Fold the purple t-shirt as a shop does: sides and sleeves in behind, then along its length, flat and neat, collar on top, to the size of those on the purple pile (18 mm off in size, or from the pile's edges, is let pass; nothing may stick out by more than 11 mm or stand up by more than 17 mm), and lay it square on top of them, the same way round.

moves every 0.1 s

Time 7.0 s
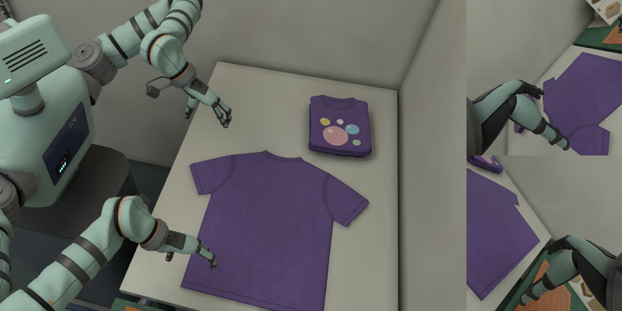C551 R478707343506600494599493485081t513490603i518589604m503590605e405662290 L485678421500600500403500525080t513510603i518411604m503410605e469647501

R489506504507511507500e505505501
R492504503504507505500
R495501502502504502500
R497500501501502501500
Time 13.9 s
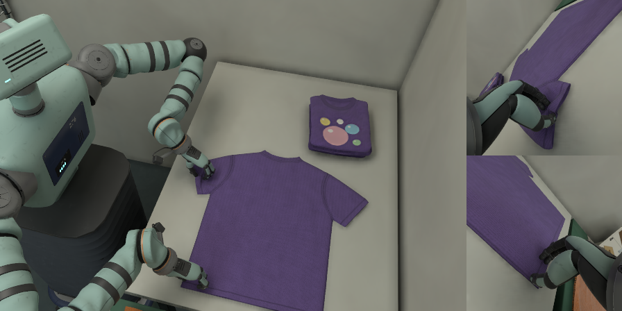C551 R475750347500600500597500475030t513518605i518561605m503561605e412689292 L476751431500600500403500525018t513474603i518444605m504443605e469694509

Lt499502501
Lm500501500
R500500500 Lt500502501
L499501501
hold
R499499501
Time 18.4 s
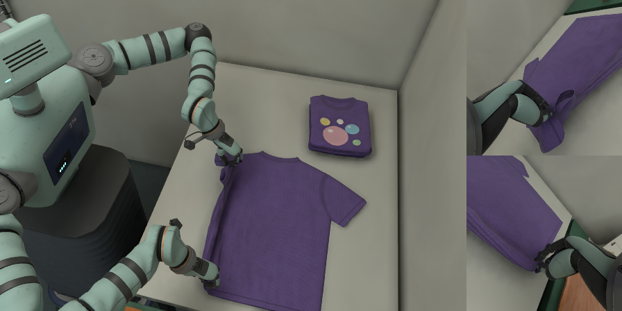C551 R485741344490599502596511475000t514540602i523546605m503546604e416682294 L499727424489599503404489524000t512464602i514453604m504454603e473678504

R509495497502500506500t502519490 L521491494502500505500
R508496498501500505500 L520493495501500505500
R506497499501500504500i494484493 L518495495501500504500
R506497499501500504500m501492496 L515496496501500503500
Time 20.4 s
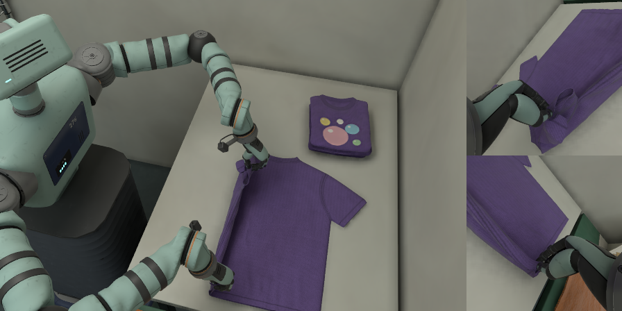C551 R491740342475597506593526476000t513540602i519548606m503546605e422681298 L514725420475596507406474524000t512464602i514453604m504454603e477677494

R506500498502500507500 L517505496502500507500
R507500499502500508500 L518507495502500508500
R507501499502500509500 L519509495502500508500
R506502498503500509500 L518510495502500508500
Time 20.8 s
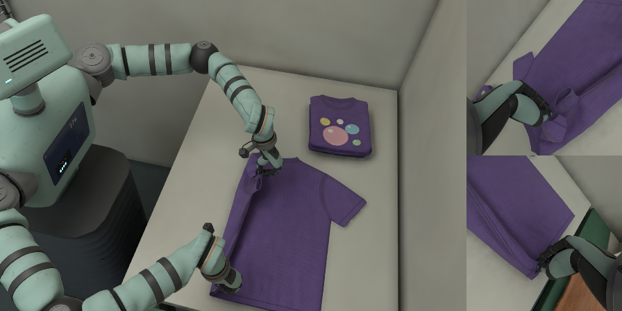C551 R494741342461592510589540477000t513540602i519548606m503546605e427681302 L523730418461592510411460523000t512464602i514453604m504455603e480680484

R506503499503500509500 L517513495502500508500
R506504499502500510500 L516516496503500507500
R505505499502500510500 L515518497503500507500
R504506499502500509500 L512518497502500507500
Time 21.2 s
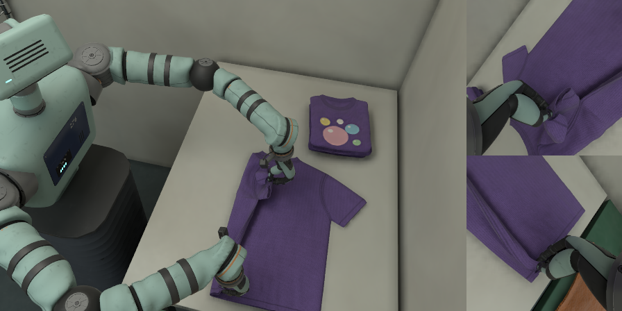C551 R497744341448584513582554479000t513540602i519548606m503546605e432683308 L530737416450585513417448521000t512464602i514453604m504455603e480684470

R502506499502500507500 L509517498501500505500
R501505499501500506500 L506515499501500503500
R500504500501500505500 L503512500501500502500
R500503501501500504500 L502509500501500502500
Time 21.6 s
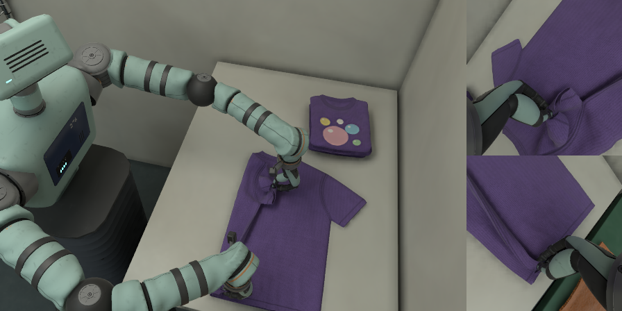C551 R497746341440579515576562480000t513540602i519548606m503546605e436685313 L533744415444582515421443520000t512464602i514453604m504455603e479687459

R499503501501500503500 L501507500
R499502500500500502500 L499506500500500501500
R499501500500500501500
hold
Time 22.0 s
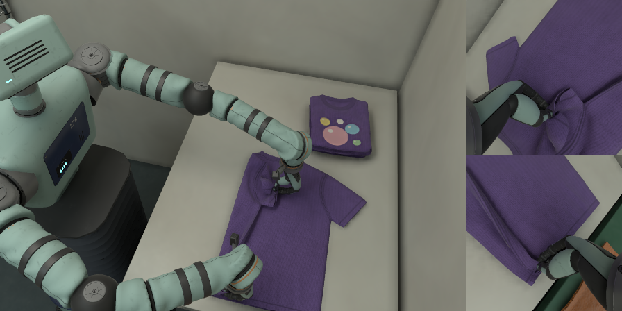C551 R497748341438577516574564481000t513540602i519548606m503546605e437686315 L534747414443581515422441520000t512464602i514453604m504455603e477688451

R499498501
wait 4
R498498501
hold
hold
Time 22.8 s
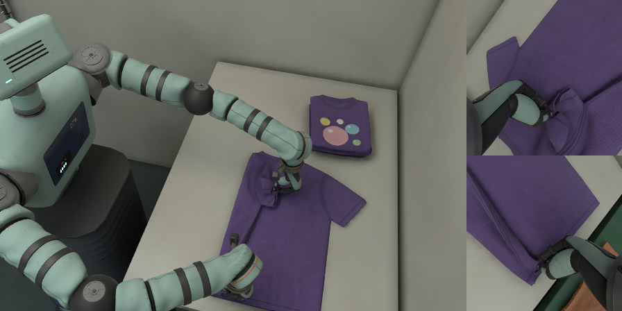C551 R497748341438577516574564481000t513540602i519548606m503546605e437686315 L534747415443581515422441520000t512464602i514453604m504455603e477688451

R499498501 L497498502500500499500
Rt502514493i497485493m501494497 Lt503484493i503513495m500503499
R500497501500500499500t501500499i498495497m500500499 L497498502500500498500t501497499i503505498m500498500
R500497500t500491502i500500499m500502500 L496498501499500498500t500507502i502497501m500494502
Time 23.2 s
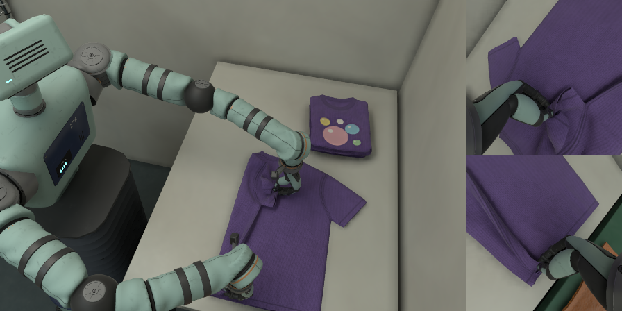C551 R498747341439577516575563481000t512540602i517549606m503546604e437686315 L534747415445582515420443520000t514465603i517452604m504454604e478688453

R500497500499500499500t501483503i501506500m501508501 L497497501499500498500t499512502i501493501m500490502
R501497500499500498500t500486503i500502500m501505501 L499497501499500497500t499510502i501494501m500495501
R501497500t500487501i500507500m500508500 L500498501499500497500t499510500i501492500m500493500
R501498500500500498500t500497500i500502500m500502500 L500498501499500498500t500503500i500498500m500499500
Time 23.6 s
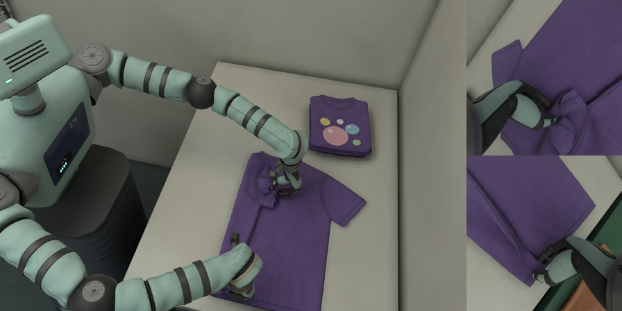C551 R499747341440579515576562480018t513523605i518554605m504554605e437686314 L535747415448584514418446521019t512477604i518445605m504445605e479688457

R502497500500500498500t500495500i500507500m500507500 L500498500499500497500t500506500i500494500m500494500
R503497499499500497500t500499500i500503500m500502500 L501497500499499496500t500502500i500498500m500498500
R505497499498500495500t500495500i500506500m500506500 L503497501499499494500t500505500i500495500m500495500
R507496499498500493500t500498500i500502500m500502500 L504497499498500493500t500502500i500498500m500498500
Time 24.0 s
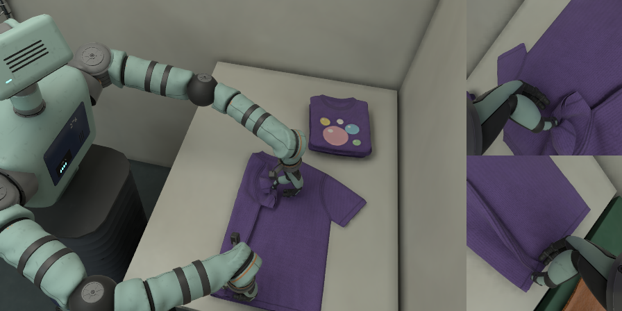C551 R501746340444582514579558480025t513521604i518558605m504558605e437685314 L537746414453587512415451521025t513480604i518441605m504442605e479688460

R508496498498500492500t500495500i500504500m500504500 L506496499498500493500t500504500i500496500m500496500
R509496498498500492500t500498500i500502500m500502500 L507496499498500492500i500498500
R509495498498500491500t500497500i500502500m500502500 L507495498498500492500i500498500
R508494498498500491500 L507494499497500492500
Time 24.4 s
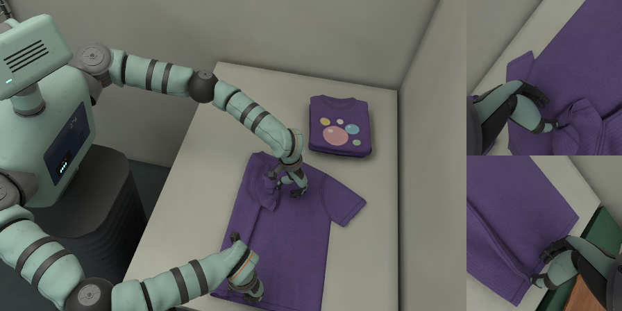C551 R506745339456589511586545478032t513517604i518562605m503562605e436685313 L541745413464593509410463522033t512483604i518438605m504438605e479688463

R507491498497500490500m500501500 L506492499497500492500
R507489498497500489500 L505490499498500492500
R507487498497500489500 L505487499498500492500
R507486498498500490500 L504486499498501492500
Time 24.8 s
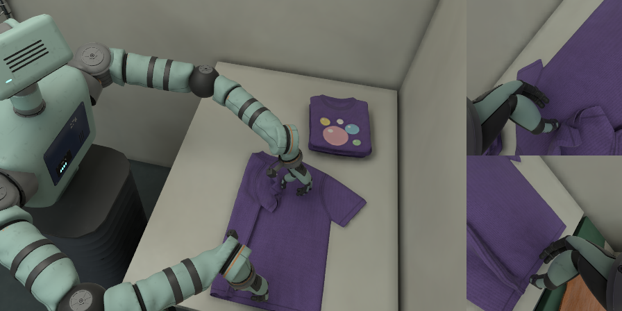C551 R510742338469595508592532476033t513516604i518562605m503563605e433684310 L544742412475596507406474523033t512483604i518438605m504438605e480687467

R506486499498500491500 L504485499498500493500
R505487499498500492500 L504486499498500494500
R503491500 L502491500
hold
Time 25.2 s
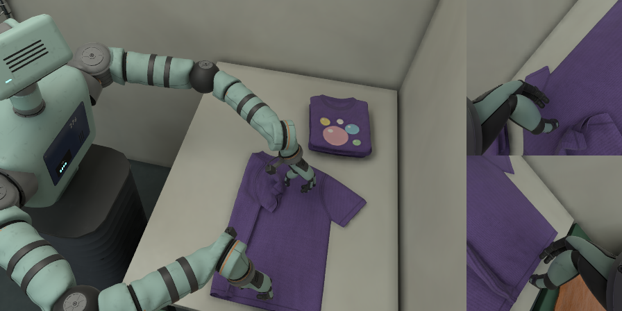C551 R513737337479598506595522476033t513516604i518562605m503563605e432682308 L547737412483598505405482524033t512483604i518438605m504438605e480685470

hold
hold
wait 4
R497499502498500495500t500498500i500502500m500502500 L494498502499500495500t500503500i500498500m500498500
R494499503497500490500t500497500i500503500 L490497502498500491500m500497500e500497520
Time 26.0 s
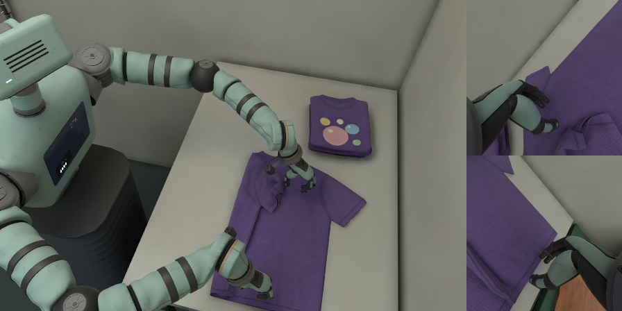C551 R513737337482598504595519476034t513516604i518563605m503563605e431682307 L546737412486599504404485524034t512484604i518437605m504437605e480685472

R492498505497500488500t500495500i500505500m500505500e490499489 L487496502497500489500t500505500i500495500m500495500
R490499506496500487500t500498500i500502500m500502500 L485497502497500488500t500502500i500498500m500498500
R489500506496500485500t500494500i500506500m500506500 L484498503496500487500t500506500i500494500m500494500
R489500506496500484500t500498500i500502500m500502500 L484498503496500486500t500502500i500498500m500498500
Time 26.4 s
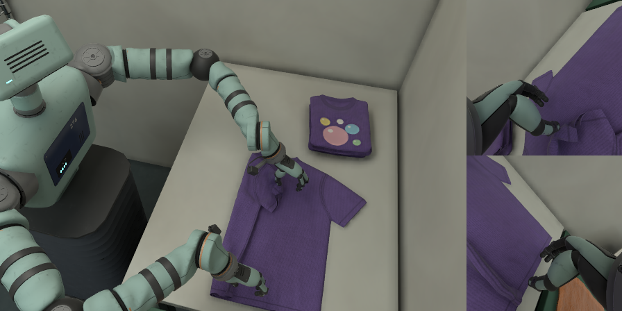C551 R510738339499600499597501475041t512512604i518566605m503567605e426682301 L542737412502600500403502524041t512487604i518434605m503433605e480685484

R488501507496500483500t500493500i500507500m500507500 L483499502496500485500t501507500i500493500m500493500
R486502507496500483500t500498500i500502500m500502500 L483500502496500484500t501502500i500498500m500498500
R485502507496500485500t500494500i500506500m500506500 L482502502496501486500t500506500i500494500m500494500
R484503506496500487500 L482505503496501487500
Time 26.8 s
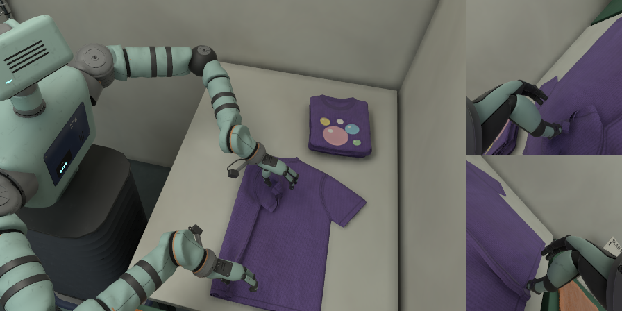C551 R505739342527596493593472476053t512507605i518572605m503572605e420688297 L535737413527596493407528524053t513493604i518428605m503428605e477689492

R485506506497500488500 L484509503497500489500t500504500
R488509505497500490500 L488511502498500490500
R495512502498500493500 L496514502498500493500
R502513500 L504514502e498508498
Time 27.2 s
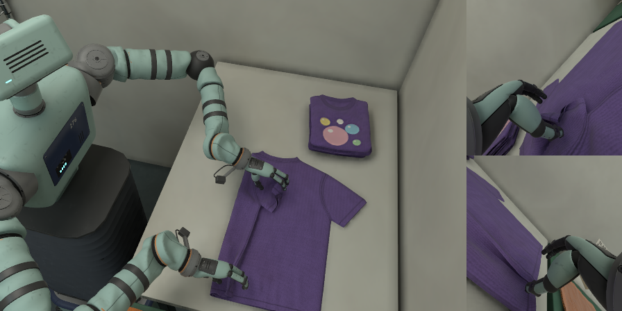C551 R501743343541591489588458477059t512504605i518576605m503576605e416696296 L531742414541591490412542523059t513497604i518424605m503424605e475697495

R506508499 L509509502e501501496
R506502499 L511502503e501498496
R506499498 L512499503e501498496
R506498498 L513497503e502498495
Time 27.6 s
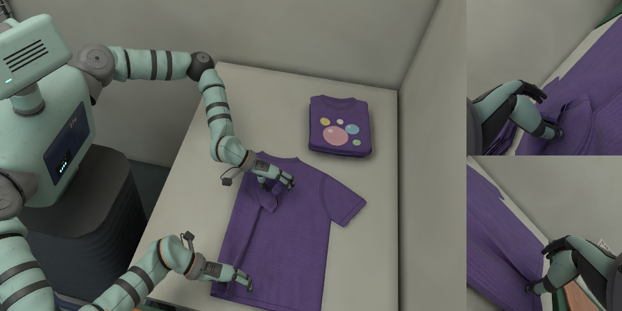C551 R504745343541591489588458477059t512504605i518576605m503576605e417697298 L536745415541591489412542522060t513497604i518424605m503424605e475696494

R507499498 L514499503e503498495
R508499498 L516499503
R508499498 L517498502
R508498498500500499500 L517498503
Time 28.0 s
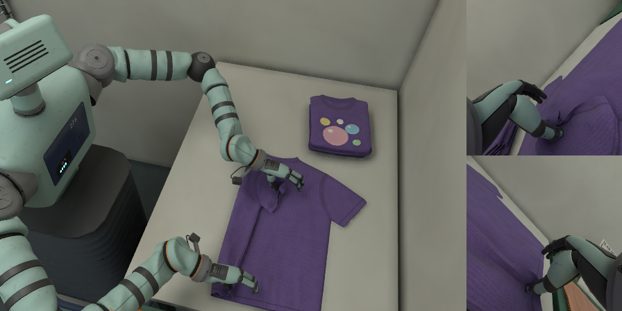C551 R508746342541591489588458477059t512504605i518576605m503576605e419697299 L543745416541591490412542523060t513497604i518424605m503424605e476695492

R508498498 L517499503
R509498498e507497505 L518499503500500499500
R509498498 L518499503
R509499498 L518499503
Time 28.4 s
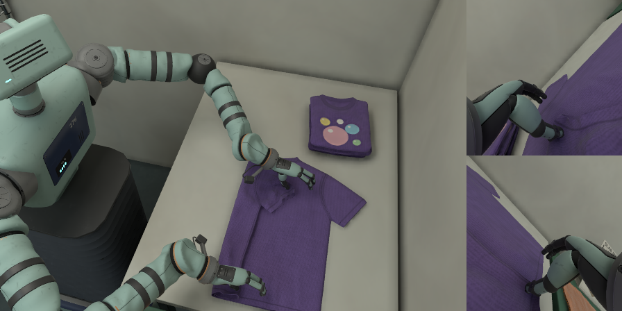C551 R512745341542590489587457477059t512504605i518576605m503576605e421696300 L551745417541591490412542523060t513497604i518424605m503424605e477695489

R508499498 L516499502
R508498498 L514497502500500500500
R508496498500500501500 L511494502500500501500
R507493498500500502500 L509492501501500502500
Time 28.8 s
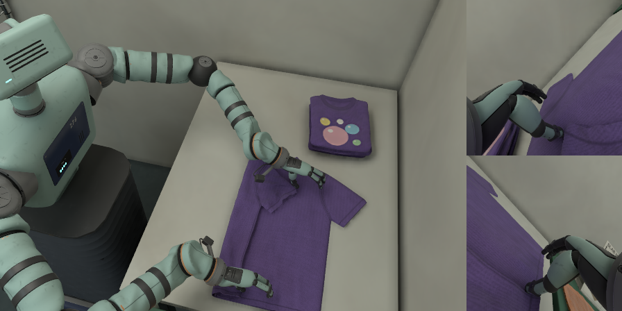C551 R516745340541591489588458477059t512504605i518576605m503576605e423695302 L558745418540591490412542523060t513497604i518424605m503424605e478694486

R506489498501500502500 L507489500501500502500
R506486499501500502500 L506487500500500502500
R505485499500500502500 L505486501500500502500e504488493
R505485499500500502500 L504486500
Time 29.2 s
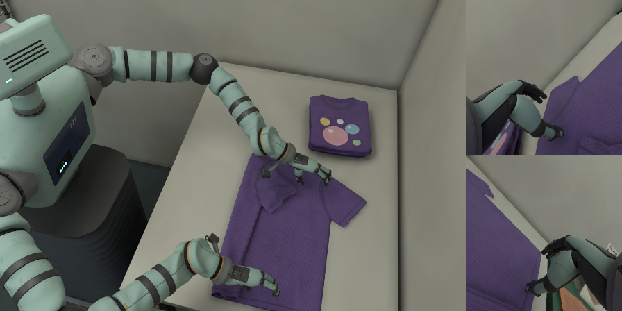C551 R519741339538592490589461477059t512504605i518576605m503576605e425692302 L561740418537592490411539523060t513497604i518424605m503424605e479689484

R502490499 L501491500
R500495500
hold
L499498501
hold
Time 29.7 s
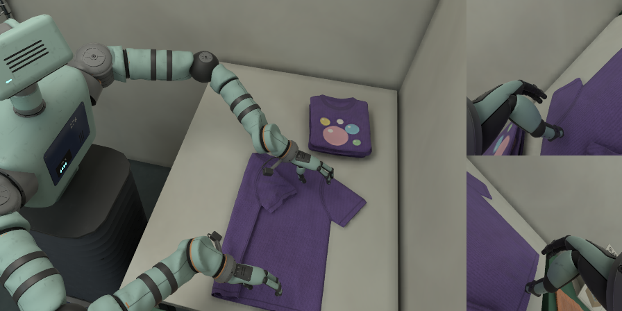C551 R520738338537592490590462477059t512504605i518576605m503576605e425690302 L562738418537592490411538523060t513497604i518424605m503424605e479688484

hold
R499497500e503499500 L499497500e502501498
Re503501498 Le504503500
Re503506496 Le505506502
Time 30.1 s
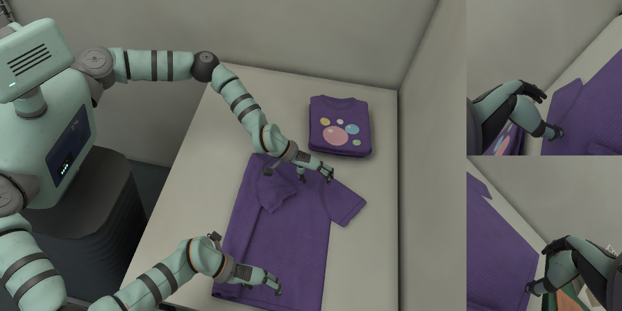C551 R520738338537592490590462477059t512504605i518576605m503576605e426690302 L562738418537592491411538523060t513497604i518424605m503424605e480688484

Re503507496 L499497501e505507504
R499497501e504508495 Le506508504
Re504510494 Le507509505
Re505512494 L498497500e507511505
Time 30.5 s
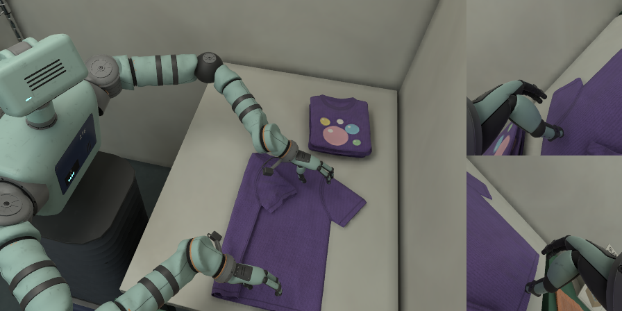C551 R520738339537592490590462477059t512504605i518576605m503576605e427694299 L562738418537592490411538523060t513497604i518424605m503424605e482691487

R499496500e505512494 Le507512505
Re505512494 Le507512504
Re505512494 Le507512504
Re506512495 Le507512503
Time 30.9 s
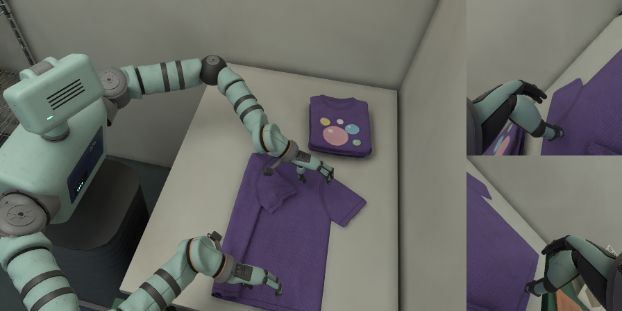C551 R520738338537592490590462477059t512504605i518576605m503576605e429699296 L562738418537592491411538523060t513497604i518424605m503424605e485696490

Re506513495 Le507513503
R499498501e506514495 Le507513503
R499499500e506514495 Le508514502
Re507514495 L499499500e508515502
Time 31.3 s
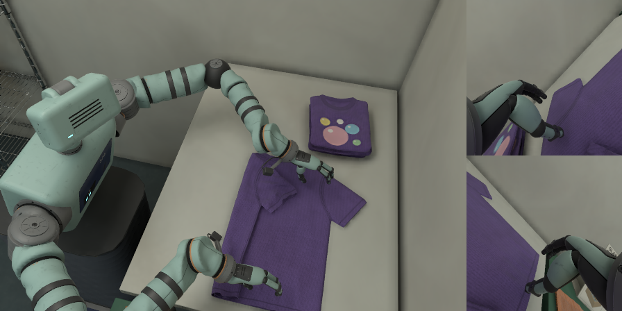C551 R520738338537592490590462477059t512504605i518576605m503576605e431705294 L562738418537592490411538523060t513497604i518424605m503424605e488702493

Re506513496 L499499501e507514501
R499498501e505511498 Le505511500
R498498501e504508499 L498497500e504508498
R498500501e504507500 L498500500500500501500e504507497
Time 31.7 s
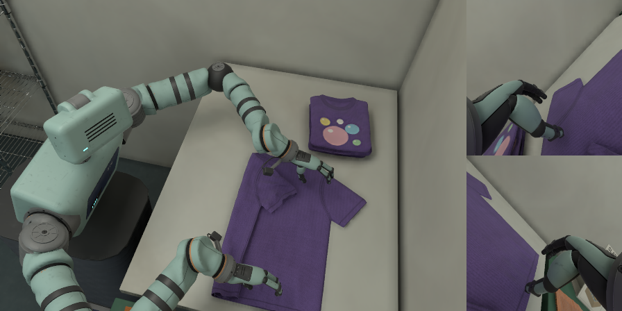C551 R520738338537592490590462477059t512504605i518576605m503576605e432709292 L562738418537592490411538523060t513497604i518424605m503424605e490706494

Le503505497
L499500501
hold
hold
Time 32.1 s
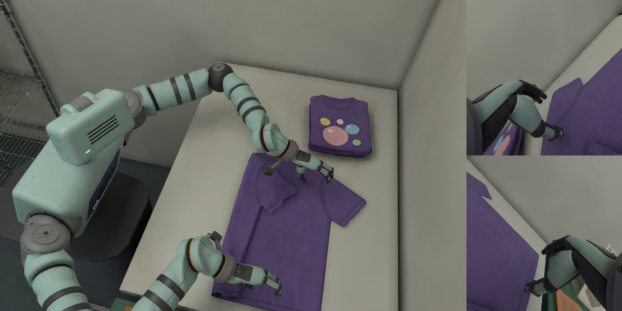C551 R520738339537592490590462477059t512504605i518576605m503576605e433709292 L562738418536593490410538523060t513497604i518424605m503424605e490707494

L499500500
hold
B503500500
B513500500
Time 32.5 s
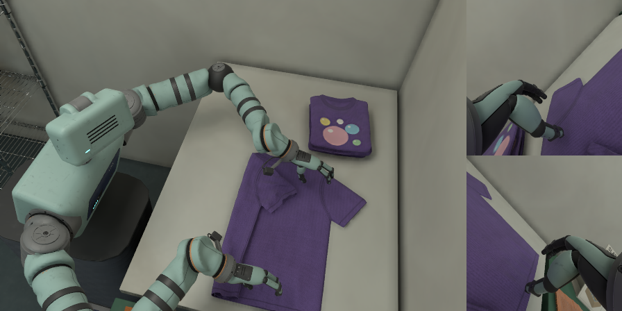C551 R520738338537592490589462477059t512504605i518576605m503576605e433709292 L562738418537593490410538523060t513497604i518424605m503424605e490707494

B525500500
B531500501
B528500501
B516500500
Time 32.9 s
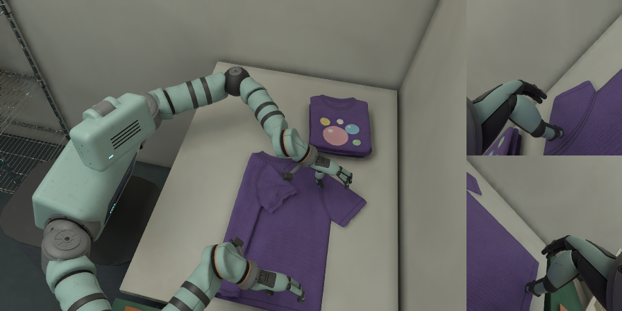C551 R534740335536593490590463477059t512504605i518576605m503576605e445710289 L576740414535593491410537523060t513497604i518424605m503424605e502707491

hold
hold
hold
hold
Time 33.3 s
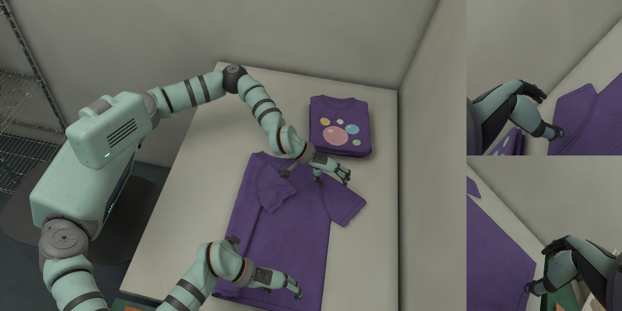C551 R532737336537592490589461477059t512504605i518576605m503576605e445709289 L573737415537593490410538523060t513497604i518424605m503424605e502706491

hold
hold
hold
hold
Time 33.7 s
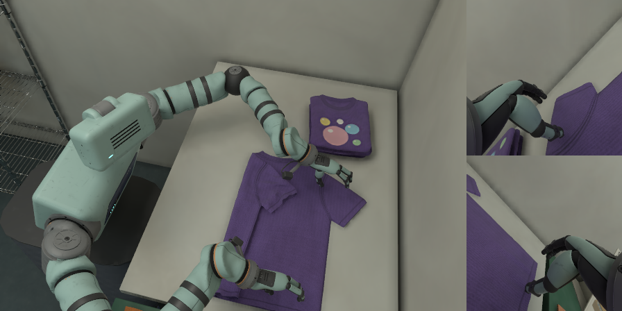C551 R533738335537592490590462477059t512504605i518576605m503576605e445710289 L575738415536593491410537523060t513497604i518424605m503424605e503707491

hold
R504499499501500502500t500501500i500499500m500499500 L503499497501500502500t500498500i500501500m500501500
R509499497501500504500t501504500i499498500 L506499493501500504500t500495500i499502500
R512499495502500506500t501513500i499492500m500496500 L508499490501500506500t501486500i499508500m500505500
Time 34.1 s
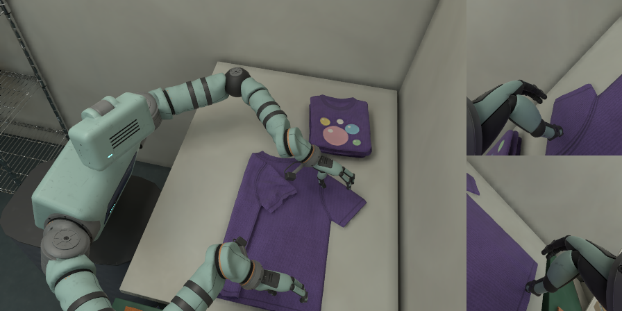C551 R535739335533594491591466477056t513506605i518574605m503575605e447709289 L576739413532594491409533523055t513494604i518426605m503425605e503707489

R513499494502500507500t500504500i500496500m500495500 L509499489502500507500t500495500i500504500
R515500494502500508500t500502500i500496500m500495500 L510500488502500508500i500504500m500505500
R516502494503500509500t500504500i500497500m500498500 L511501487502500509500t500496500i500503500m500502500
R515503494503500509500t501514498i500491499m500496499 L511503487503500509500t500486498i500509499m500504499
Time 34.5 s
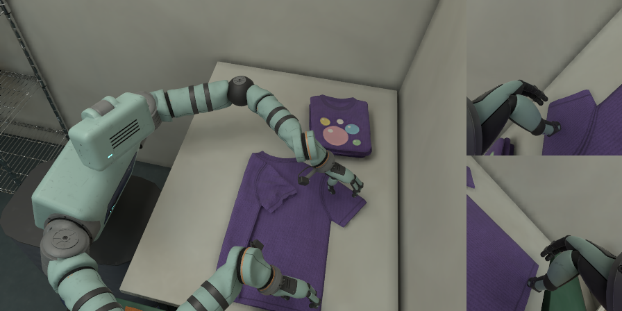C551 R541740332522597494594478476046t513511605i518569606m503570605e451709293 L581739408521598494405522524045t513488604i518431605m503430605e506706478

R514504494502500510500t500503500i500496500m500495500 L511504488503500509500t500497500i500504500m500505500
R512505494502500510500t500501500i500496500m500495500 L510505490502500509500t499500500i500504500m500505500
R511506495502500508500t499498500i500498500m500496500 L508507491502500508500t500502500i500502500m500504500
R508509496502500506500i500499500m500499500 L506509493502500507500i500501500m500501500
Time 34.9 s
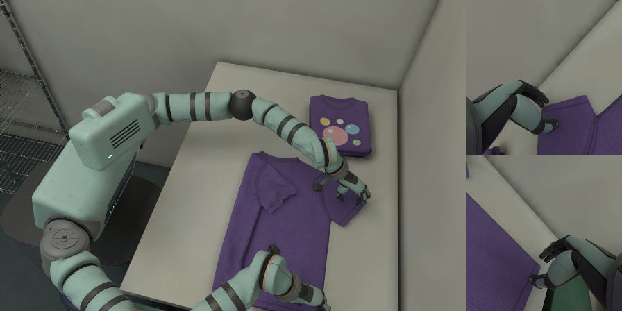C551 R547743329506600498597494475034t513517604i518563605m503564605e457709298 L586743403506600498403506525034t513483604i517437605m504436605e508707464

R506512497502500505500t500508499i500495499m500498500 L505511494502500505500t501492499i500505499m500502500
R504512498501500504500t500501500i500498500 L504512496501500503500t500500501i500502500
R502509499500500503500t500503500i500497500 L502510498501500502500t500497500i500503500m500502500
R500505500t501511498i500492499m500495499 L500505500t500488497i500509498m500506499
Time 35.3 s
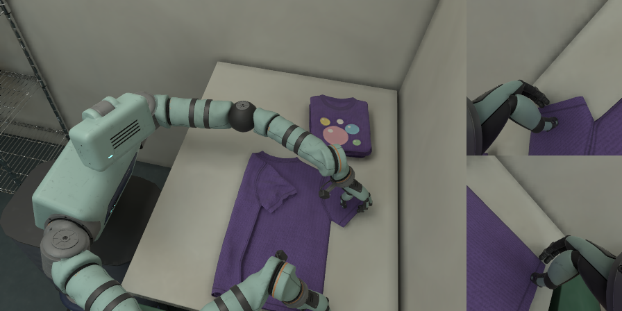C551 R549749328500600500597500475028t513520604i517559605m503563605e459711300 L588749401500600500403500525028t513480604i517441605m504438605e507709455

R499500501t500499500i501500500m500500501 L498500501500500500500t500499500i500501500m500501500
R499498501t500496501i500503501m500499501 Lt500505501i500497501m500501501
Ri500505501 Lm500499501
Rm500499500
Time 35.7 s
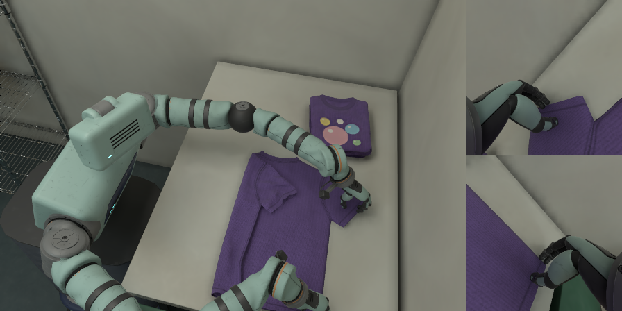C551 R549749328500600500597500475029t513519604i518560606m503561606e459711301 L588749401500600500403500525028t513481604i518440605m504439606e507710455

hold
R499500501t500499500 L498501501
R498504501 L497504501
R498505500 L497505501
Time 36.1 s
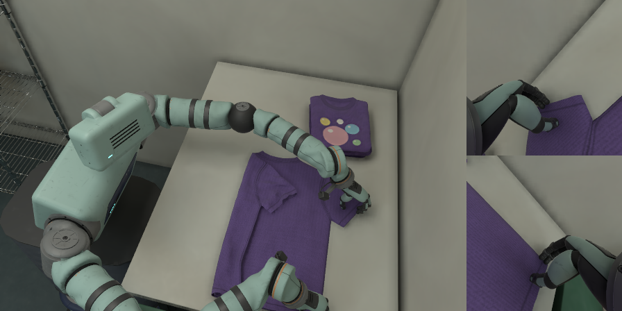C551 R549750329500600500597500475030t513518605i518561606m503561606e459712301 L588750401500600500403500525030t513482605i518440606m504439606e507710455

R499502500 L498504501
L498502501
L498502501
hold
